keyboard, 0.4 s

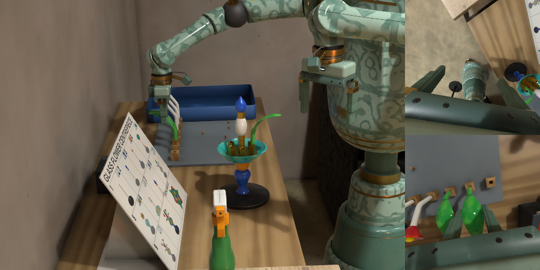R -155 713 1963, -1 100 0, -1 0 -100, 40. L 257 486 1330, 1 100 0, -71 0 70, 110. Base. Camera 847, -2 37 93, 100 4 0

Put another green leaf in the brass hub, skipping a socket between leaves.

R> r22 x8
